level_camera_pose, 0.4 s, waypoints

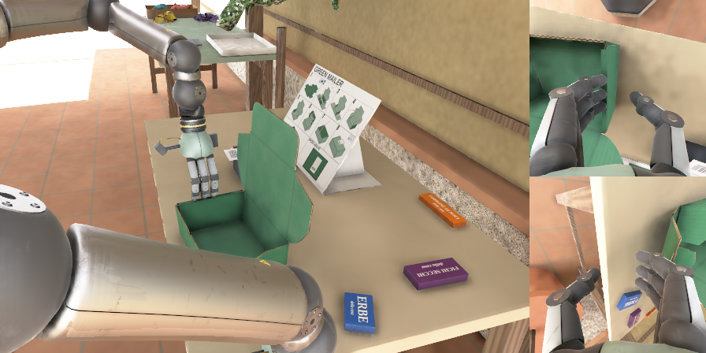R 37 584 495, -4 81 58, -34 -56 76, 52, tips 0 -35 145, 23 34 147, 0 34 147, -23 34 147. L -150 533 938, 8 98 -19, -40 20 89, 34, tips 0 27 145, 23 -25 147, 0 -24 146, -23 -24 146. Base. Camera 631, 1 47 88, 100 -1 0
R509646374496581558466444576052t500500500i500500500m500500500r500500500 L463633485508598481460520589034t500500500i500500500m500500500r500500500 B500500500

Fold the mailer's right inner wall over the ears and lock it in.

R509648375496581558466444576052t500499500 L462636485506598484459518590037i500498501m500498502r500497502
